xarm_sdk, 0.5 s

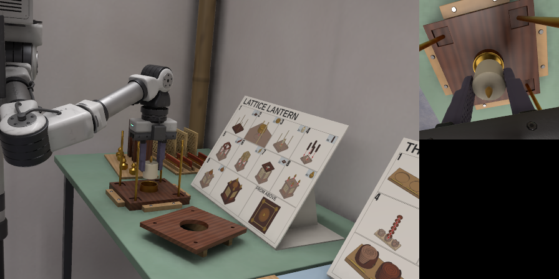R 456 -297 85, 0 1 -100, 95 -32 0, 37. Base. Camera -308 -1157 420, 74 64 -22, 67 -74 9
arm.set_servo_cartesian([456.5, -297.2, 85.0, -179.8, -0.4, 71.5])
arm.set_gripper_position(286)
base.move(0.0, 0.0, 0.0)

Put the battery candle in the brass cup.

arm.set_servo_cartesian([456.2, -297.5, 81.2, -179.8, -0.2, 71.5])
arm.set_gripper_position(268)
base.move(-0.1, -0.1, 0.0)
